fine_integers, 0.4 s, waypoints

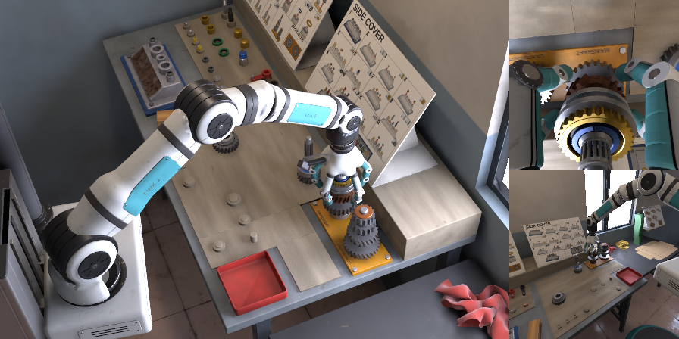R 660 279 916, 0 0 -100, 74 67 0, 88, tips 0 -52 147, 49 -16 147, 31 42 147, -31 42 147, -49 -16 147. Base. Camera 295 -975 2407, 8 67 -74, 98 -18 -6
65962,27910,91579,12661,28724,-23,8792,0,-5191,14676,4937,-1637,14684,3065,4194,14707,-3067,4201,14689,-4909,-1592,14693,0,0,0

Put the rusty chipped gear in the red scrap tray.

65970,27910,91612,12669,28770,22,7798,0,-4741,14676,4487,-1487,14684,2815,3845,14707,-2817,3851,14689,-4459,-1442,14693,3,-4,-1
